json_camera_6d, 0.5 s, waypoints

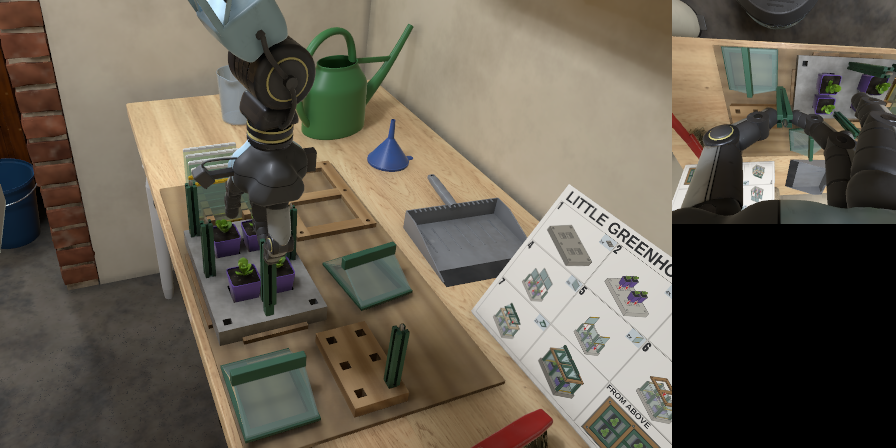R -100 28 876, -8 78 62, -37 -60 70, 13, tips 0 -19 175, 30 96 176, 0 17 177, -30 95 176. Base. Camera 787, 6 -82 -57
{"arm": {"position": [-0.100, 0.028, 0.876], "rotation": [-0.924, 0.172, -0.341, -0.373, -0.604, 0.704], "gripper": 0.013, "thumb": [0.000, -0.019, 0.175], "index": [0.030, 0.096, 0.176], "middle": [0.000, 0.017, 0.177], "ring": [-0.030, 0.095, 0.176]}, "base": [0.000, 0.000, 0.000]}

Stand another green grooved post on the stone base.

{"arm": {"position": [-0.177, 0.023, 0.926], "rotation": [-0.921, 0.176, -0.348, -0.380, -0.612, 0.694], "gripper": 0.000, "thumb": [0.000, -0.001, 0.167], "index": [0.030, 0.096, 0.176], "middle": [0.000, -0.011, 0.164], "ring": [-0.030, 0.094, 0.176]}, "base": [0.000, 0.000, 0.000]}
